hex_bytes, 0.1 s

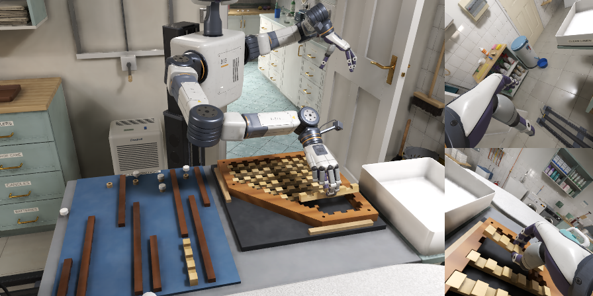R 316 622 889, 12 95 -28, 19 -30 -93, 13, tips 16 33 124, 24 61 125, 6 60 125, -10 42 56, -22 42 51. L 465 421 1464, 0 100 0, -95 0 31, 96, tips 15 12 123, 21 -106 124, 4 -106 125, -13 -107 122, -28 -104 102. Base. Camera 700, 0 48 88, 100 -1 0

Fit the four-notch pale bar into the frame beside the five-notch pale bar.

8037FF8147E67E57C9FFF800800800800800800800800800800800800800800800800800800800800800000800800800800800800800800800800800800800800800800800800
